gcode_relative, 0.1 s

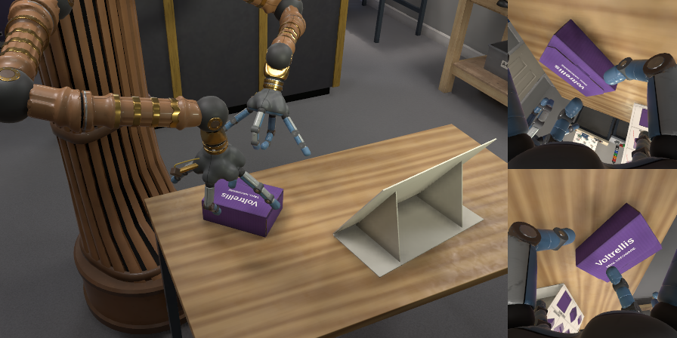R 629 -213 161, -4 18 -98, -23 96 18, 77, tips 0 -48 178, 146 0 157, 0 48 179, -146 0 157. L 567 42 153, 12 -53 -84, -20 81 -55, 53, tips 0 36 165, 146 0 158, 0 -37 167, -146 0 158. Base. Camera 1301 -1022 1010, -47 66 -59, 82 58 0

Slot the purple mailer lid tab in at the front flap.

M2
